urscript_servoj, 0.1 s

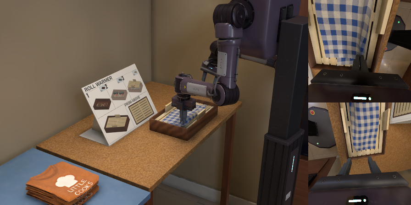R joints -12 3 -10 113 -56 -88 -33, 380 -108 182, 20 4 -98, 96 18 21, 50. L joints -10 9 -14 95 -43 -81 -21, 351 133 72, 0 0 -100, -98 -19 0, 2. Torso joints 942. Base. Camera -793 1605 1002, 61 -68 -41, -74 -67 0
servoj([-0.2061, 0.0590, -0.1773, 1.9784, -0.9824, -1.5389, -0.5799]) # right
rq_move(139) # right
servoj([-0.1735, 0.1561, -0.2498, 1.6623, -0.7433, -1.4114, -0.3677]) # left
rq_move(250) # left
set_torso([0.942])
set_base([0.000, 0.000, 0.0000])

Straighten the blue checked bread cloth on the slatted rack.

servoj([-0.2067, 0.0599, -0.1789, 1.9797, -0.9820, -1.5391, -0.5785]) # right
servoj([-0.1966, 0.2876, -0.3862, 1.7387, -0.6306, -1.3403, -0.2833]) # left
rq_move(248) # left
set_base([0.000, 0.000, -0.0004])
